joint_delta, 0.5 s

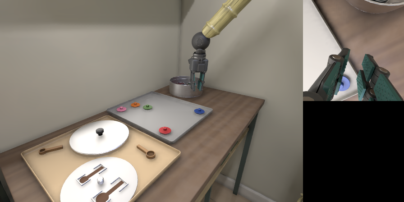R joints 157 12 -7 115 -13 -40 64, 643 -355 107, 0 -1 -100, -91 -41 0, 25. Torso joints 480. Base. Camera 547 555 408, 34 -85 -40, -93 -36 -1

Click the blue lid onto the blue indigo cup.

R480431547569565578584500 B500500500
